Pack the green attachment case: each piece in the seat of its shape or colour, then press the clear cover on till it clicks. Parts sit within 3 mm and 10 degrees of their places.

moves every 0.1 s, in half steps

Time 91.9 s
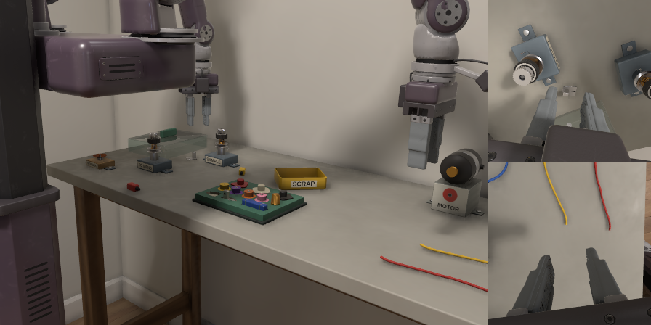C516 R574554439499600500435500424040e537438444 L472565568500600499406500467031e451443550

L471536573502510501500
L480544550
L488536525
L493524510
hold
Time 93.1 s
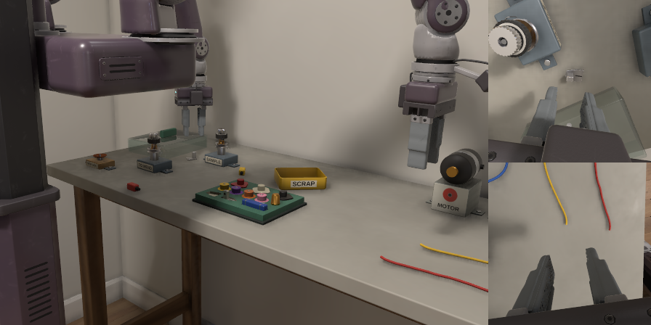C516 R574554439499600500435500424040e537438444 L469575577500600500405500470031e449453559

L500542491500494500500
L501550494501496498500
L499546497501498498500
L498534499
L498522499
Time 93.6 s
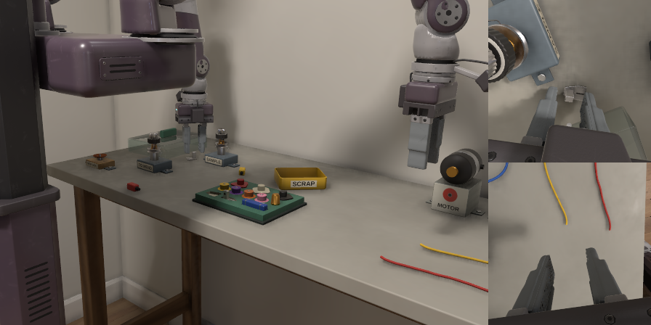C516 R574554440499600500435500424040e537438444 L470586576500600500406500467031e452463561

L496514498
L497506501
hold
hold
L498498499500500500469
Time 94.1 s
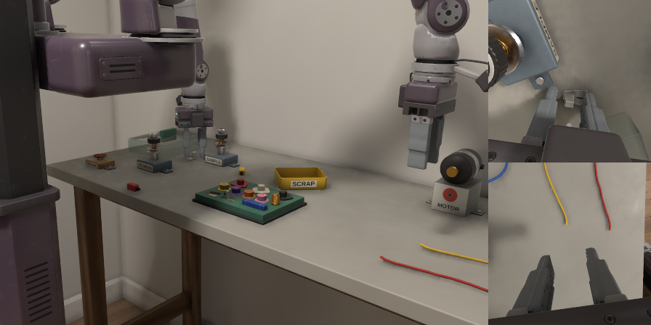C516 R574554439499600500435500424040e537438444 L469588576500600500406500467031e452465561

hold
hold
hold
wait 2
L496476498
L499452493500496500500
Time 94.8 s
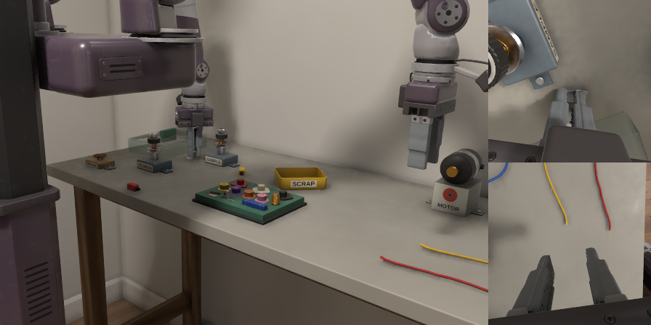C516 R574555439499600500435500424040e537438444 L469588576500600500406500467009e452464561

L504434473500484500500
L507428450500468500500
L512440426500446500500
L515458410500428500500
L515476401498420499500
